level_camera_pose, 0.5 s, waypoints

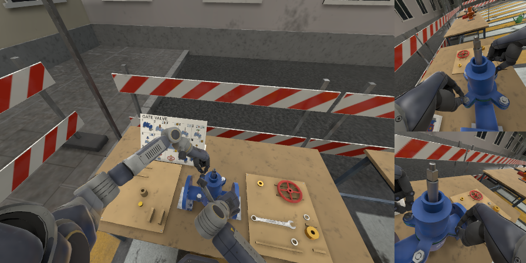R 102 650 249, -15 94 32, 90 0 43, 0, tips 18 45 121, 16 62 123, 6 45 63, -10 43 56, -22 42 51. L 24 634 373, 8 94 -33, -97 0 -24, 0, tips 12 -46 123, 16 -56 125, 6 -44 74, -10 -40 66, -21 -39 59. Base. Camera 1565, 0 70 71, 100 0 0
R526662312485594532590500543000t500500500i500500500m500500500r500500500l500500500 L506659343508594467403500476000t500500500i500500500m500500500r500500500l500500500 B500500500

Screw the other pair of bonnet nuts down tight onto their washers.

R526662312485594531591500542000t506540468i513448463 L506657343506594467401501485000t504491497i502515496l500500501
